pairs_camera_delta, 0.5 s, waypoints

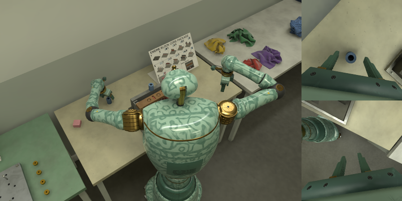R 457 -82 1516, 5 64 76, 29 -74 61, 36. L -325 -31 1826, 19 37 91, 90 30 -31, 76. Base. Camera 2221, -4 -65 -76

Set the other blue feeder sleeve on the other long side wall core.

R: position x=+0 y=+0 z=+0 | L: position x=+1 y=+21 z=+24 rotation rx=+0.0 ry=+0.1 rz=+0.0 | base forward=+0 left=+0 turn_left=+0.0
